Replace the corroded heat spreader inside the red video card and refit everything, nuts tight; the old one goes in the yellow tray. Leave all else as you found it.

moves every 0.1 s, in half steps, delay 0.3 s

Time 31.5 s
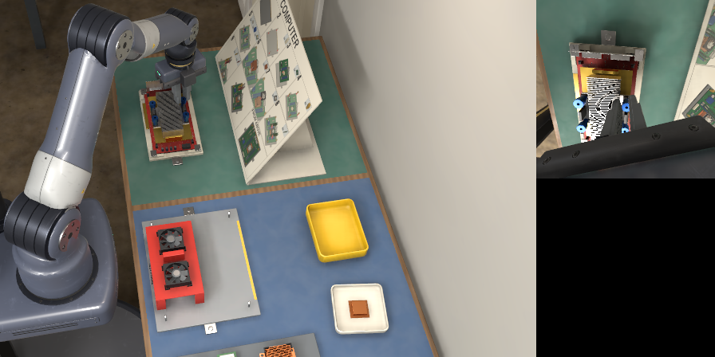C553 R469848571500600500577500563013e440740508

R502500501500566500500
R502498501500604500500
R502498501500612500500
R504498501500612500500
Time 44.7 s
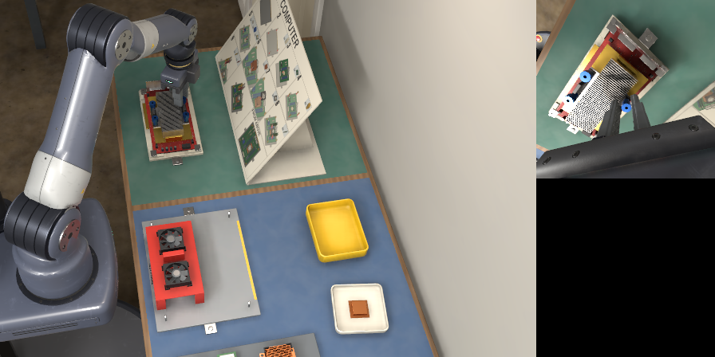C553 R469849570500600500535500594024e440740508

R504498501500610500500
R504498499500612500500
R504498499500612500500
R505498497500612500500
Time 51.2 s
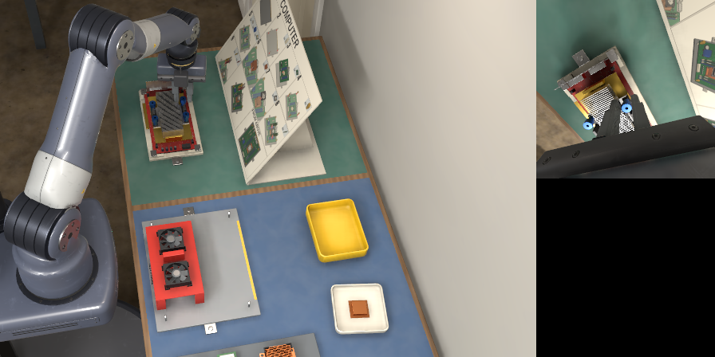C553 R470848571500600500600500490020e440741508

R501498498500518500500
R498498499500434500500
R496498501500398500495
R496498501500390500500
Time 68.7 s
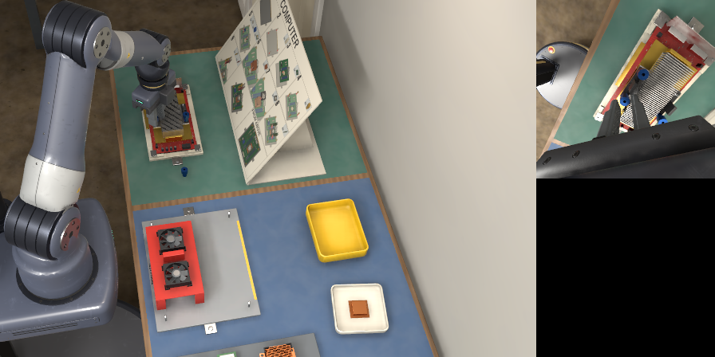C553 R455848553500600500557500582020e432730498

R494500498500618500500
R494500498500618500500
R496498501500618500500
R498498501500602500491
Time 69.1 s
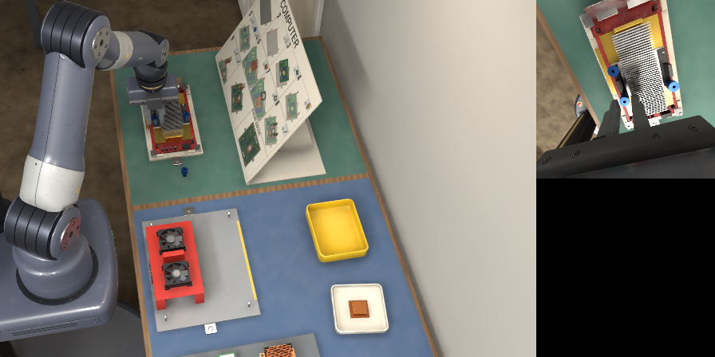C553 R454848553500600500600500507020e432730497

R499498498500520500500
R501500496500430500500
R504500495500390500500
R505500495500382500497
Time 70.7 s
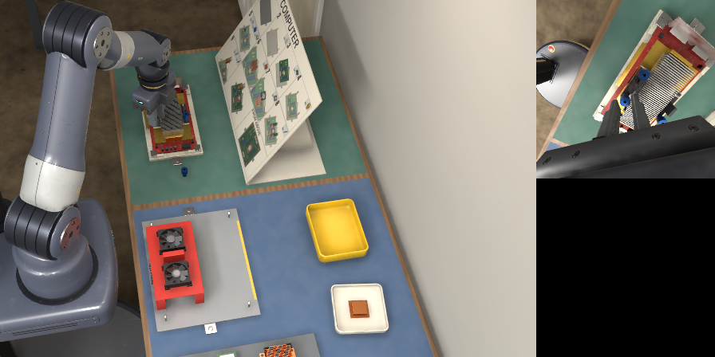C553 R455849553500600500555500583020e433730498

R496498499500612500500
R494498498500612500500
R494500498500612500500
R496500499502604501500
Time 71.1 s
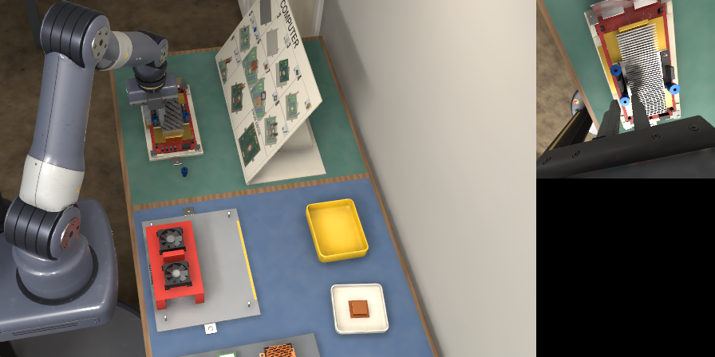C553 R454848553501600500599499514020e432730497

R498500499502566501500
R500498500500522500500
hold
hold
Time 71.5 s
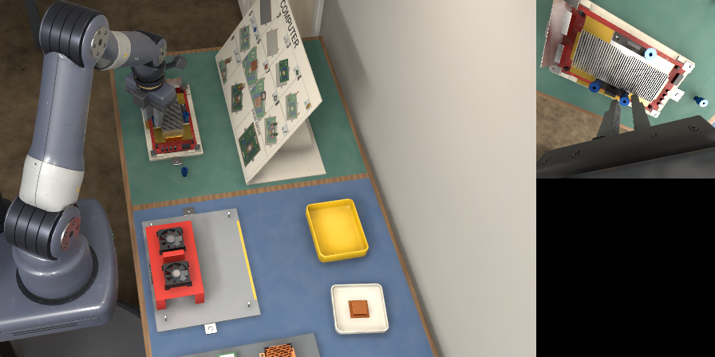C553 R453849553500600500583500444020e431730497

R501498496500452500491
R503498497500406500500
R503500497500392500500
R505500497500388500496
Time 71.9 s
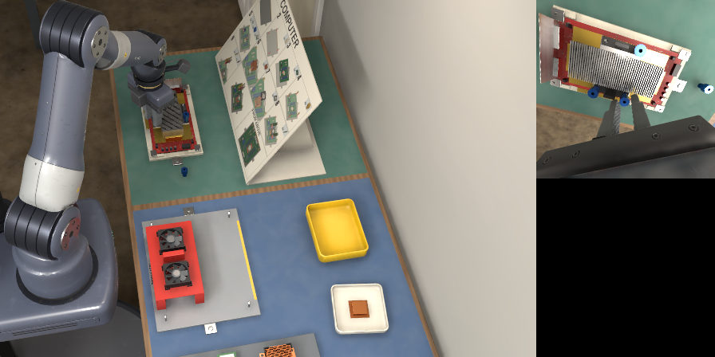C553 R453848553500600500571500429020e431730498

R504500499500386500500
R504500499500390500500
R504500501500388500500
R504500501500388500500
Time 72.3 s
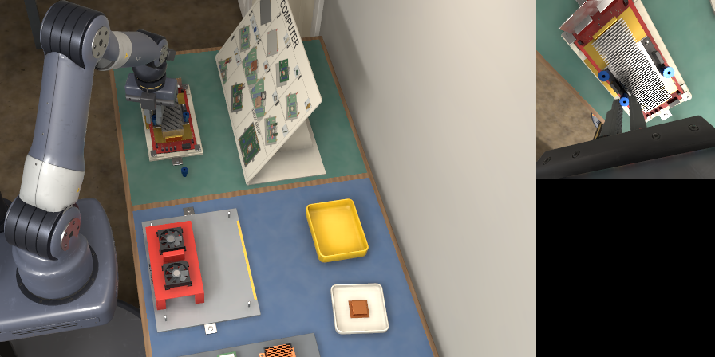C553 R454848553500600500600500499013e432730497

R502500501500388500500
R502500501500404500510
R501500498500486500507
R497498495500570500500
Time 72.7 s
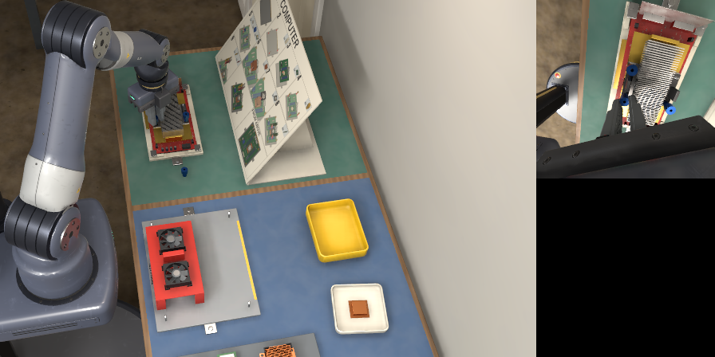C553 R455848553500600500568500573013e432730498

R495498495500610500500
R495498495500618500500
R497498497500618500500
R497498497500618500500
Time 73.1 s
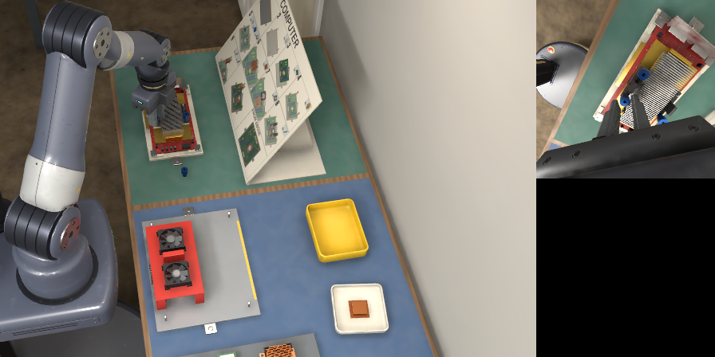C553 R455849553500600500557500582020e432730498

R494500498500618500500
R494500498500616500500
R496498501500618500500
R498498501500602500491
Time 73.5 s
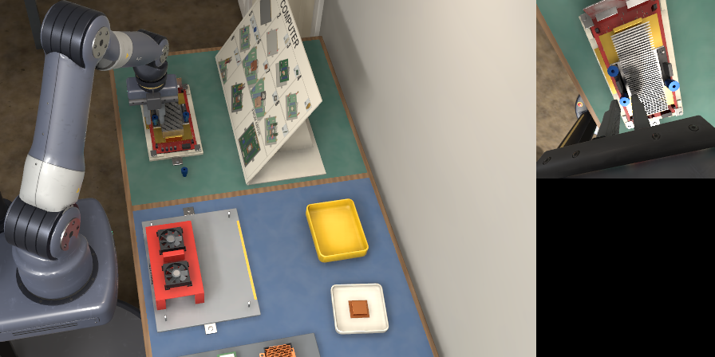C553 R454848553500600500600500506020e432730497

R499500498500518500500
R501500496500430500500
R504500495500390500495
R505500497500382500500
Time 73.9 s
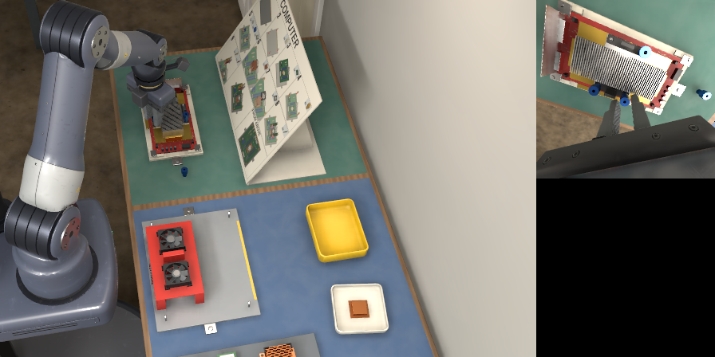C553 R453848553500600500571500429018e432730498

R505500497500380500500
R504500499500382500500
R504500499500382500500
R504500501500382500500
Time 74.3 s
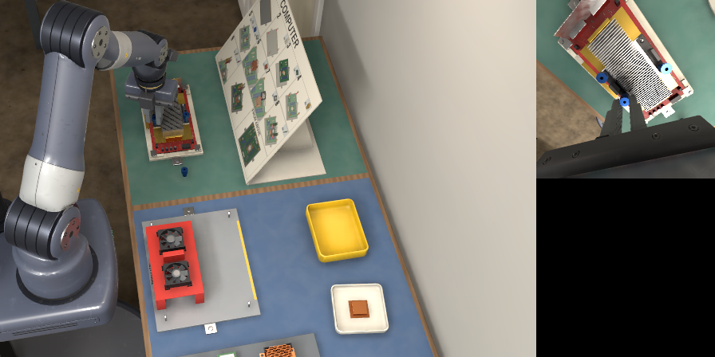C553 R454848553500600500600500490014e432730498

R504500501500380500500
R501500502500398500510
R501500498500482500506
R497500495500570500500
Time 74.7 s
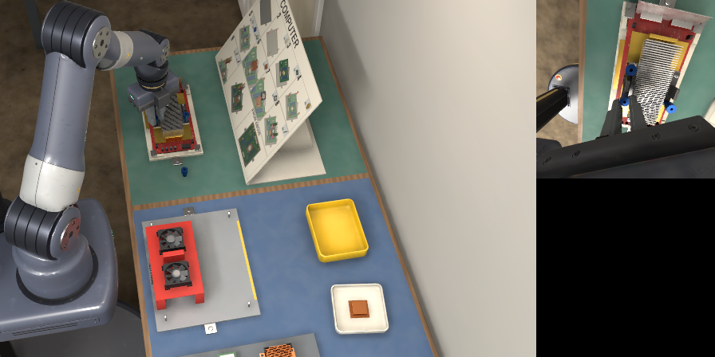C553 R455848553500600500570500572014e432730498

R497498495500610500500
R497498495500618500500
R495498496500618500500
R495498496500618500500
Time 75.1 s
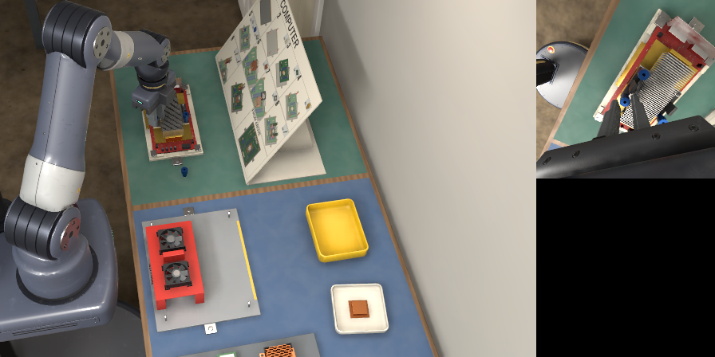C553 R455849553500600500557500582020e432730498

R494498498500618500500
R496498499500616500500
R496500501500618500500
R496500501500602500491
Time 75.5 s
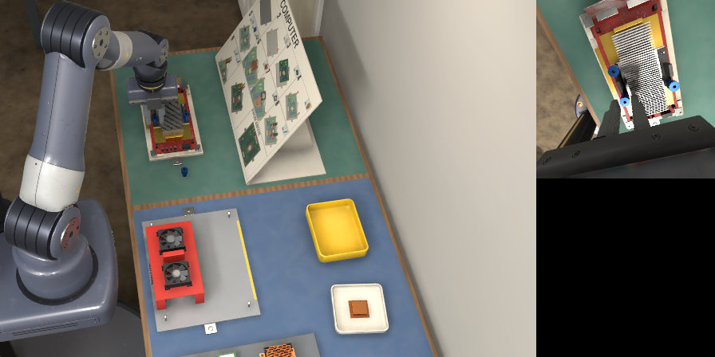C553 R454848553500600500600500506020e432730498

R499498498500520500500
R503498497500430500500
R505498497502388501500
R505498497502382501500
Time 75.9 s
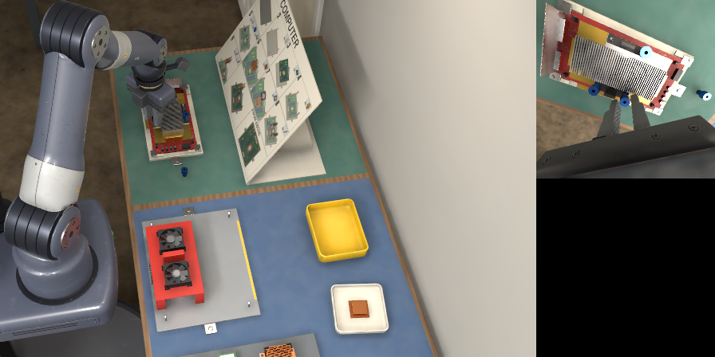C553 R453849553500600500571500430016e432730498

R505498497500382500497
R504498499500380500497
R504498501500382500497
R504498501500384500497
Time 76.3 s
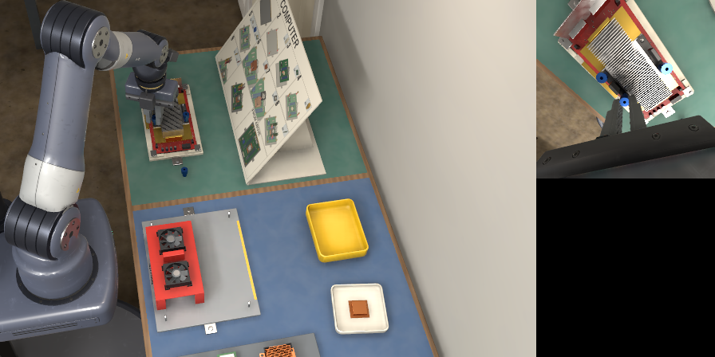C553 R454849553500600500600500490013e432730497

R501498502502382501497
R501498502502398501507
R501498498500478500500
R497500495500564500500
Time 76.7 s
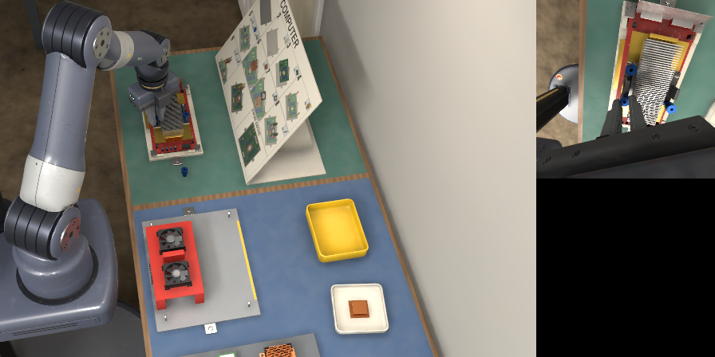C553 R455849553500600500570500572013e432730498

R495500495501604498500
R497498495500612500500
R497498495500612500500
R495498496500614500500
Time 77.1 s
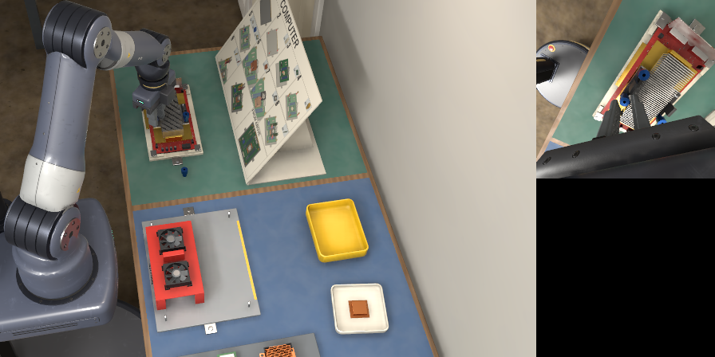C553 R455849553500600500555500584020e433730498

R494498498500612500500
R496500499500612500500
R496500499500612500500
R496500499500604500500
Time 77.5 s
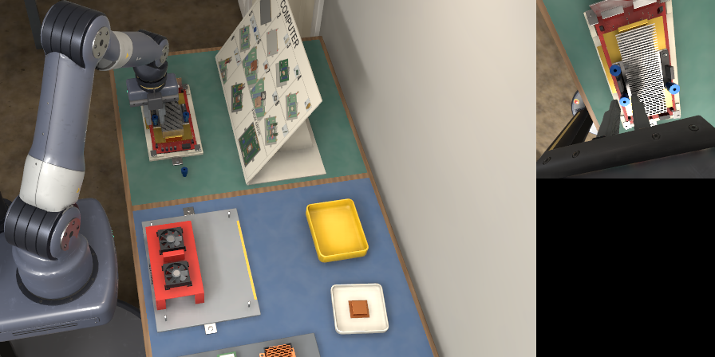C553 R454848553500600500599500514020e432730497

R498498499500564500500
R498498499500522500500
hold
hold
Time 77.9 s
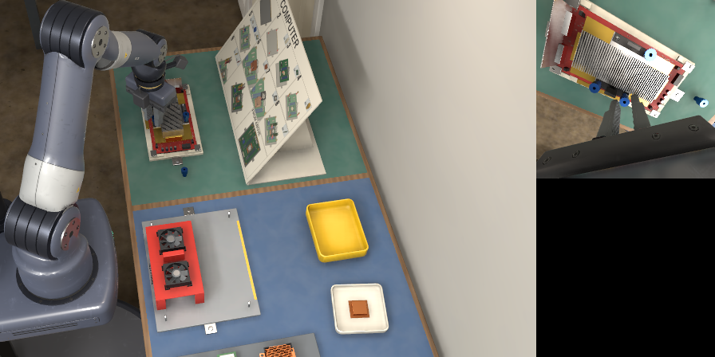C553 R453849553500600500577500437020e432730498

R503500497500454500491
R504500495500406500500
R505498497502390501500
R505498497500390500496
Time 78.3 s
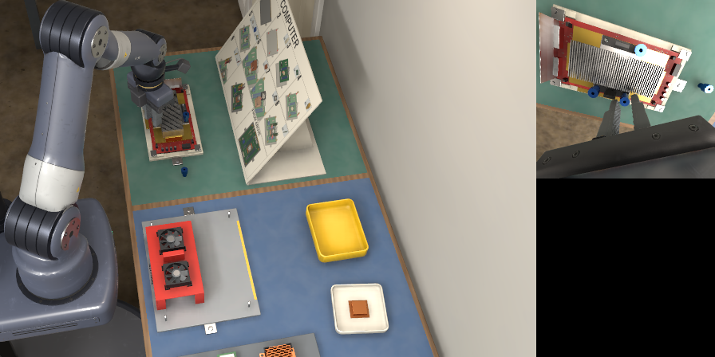C553 R453848553500600500571500429020e431730498

R504498499500388500500
R504498499500388500500
R504498501500388500500
R504498501500390500500
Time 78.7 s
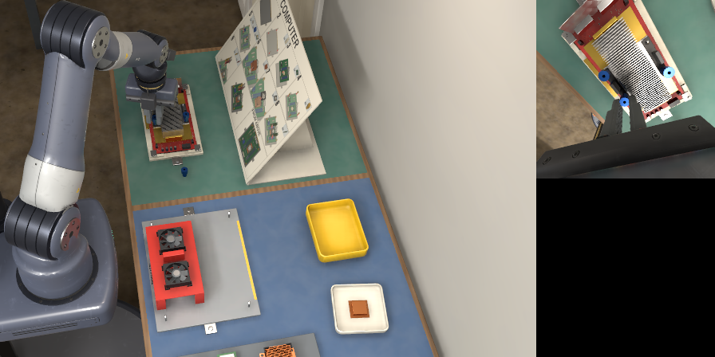C553 R454849553500600500600500498013e432730497

R501498502500388500500
R501498502500404500510
R499498498502484501507
R497498495502572501500
